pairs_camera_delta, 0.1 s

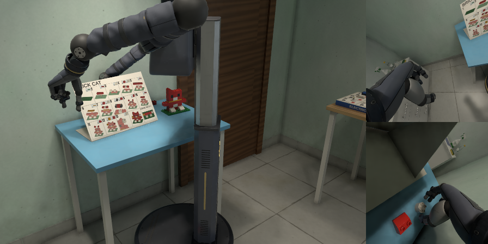R -533 -48 1882, -21 84 49, -51 34 -79, 43, tips 15 18 125, 24 77 125, 6 76 125, -10 40 66, -22 39 60. L -358 -52 1029, 1 92 39, 88 18 -45, 31, tips 15 -15 124, 15 -78 125, 6 -43 74, -10 -40 66, -21 -40 59. Base. Camera 722, -1 -92 -39

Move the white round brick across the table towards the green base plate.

R: position x=-1 y=+13 z=+6 rotation rx=+0.0 ry=-0.3 rz=-0.6 grip=-8 thumb thumb_x=+0 thumb_y=+5 thumb_z=+0 index index_x=+0 index_y=-5 index_z=+0 middle middle_x=+0 middle_y=-5 middle_z=+0 ring ring_x=+0 ring_y=+0 ring_z=+0 little little_x=+0 little_y=+0 little_z=+0 | L: position x=+0 y=+0 z=+0 grip=+1 thumb thumb_x=+0 thumb_y=+0 thumb_z=+0 index index_x=+0 index_y=+0 index_z=+0 middle middle_x=+0 middle_y=+0 middle_z=+0 ring ring_x=+0 ring_y=+0 ring_z=+0 little little_x=+0 little_y=+0 little_z=+0 | base forward=+0 left=+0 turn_left=+0.0
